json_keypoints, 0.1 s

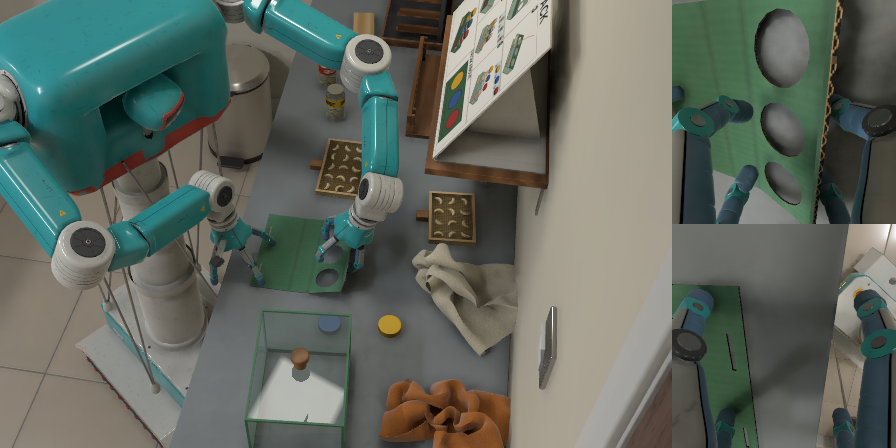R 348 22 0, 17 13 -98, -98 14 -15, 126, tips 0 -73 123, 72 0 123, 0 72 123, -73 0 123. L 480 166 31, -31 -24 -92, 9 96 -28, 73, tips 0 46 123, 40 0 123, 0 -40 123, -40 0 123. Base. Camera 1282 -580 1419, -47 44 -76, 68 73 0
{"right": {"points": [327.7, 6.1, 117.1, 419.4, 12.1, 10.8, 276.3, 31.9, -11.1], "thumb": [0.0, -72.8, 123.0], "index": [72.4, 0.0, 123.3], "middle": [0.0, 72.4, 123.3], "ring": [-72.6, 0.0, 123.3]}, "left": {"points": [517.0, 194.5, 141.1, 484.0, 210.3, 17.7, 476.1, 121.4, 43.4], "thumb": [0.0, 45.9, 123.1], "index": [39.5, 0.0, 122.6], "middle": [0.0, -40.3, 122.9], "ring": [-40.2, 0.0, 122.6]}, "base": [0.0, 0.0, 0.000]}

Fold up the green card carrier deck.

{"right": {"points": [331.4, 7.5, 109.2, 415.4, 10.7, -0.4, 281.0, 29.5, -17.5], "thumb": [0.0, -68.4, 125.3], "index": [72.3, 0.0, 123.3], "middle": [0.0, 72.3, 123.3], "ring": [-69.0, 0.0, 124.5]}, "left": {"points": [514.6, 192.9, 150.1, 478.2, 206.4, 27.2, 470.9, 117.0, 55.5], "thumb": [0.0, 44.2, 123.1], "index": [44.0, 0.0, 122.9], "middle": [0.0, -43.4, 123.3], "ring": [-44.0, 0.0, 122.9]}, "base": [0.3, 0.0, 0.001]}
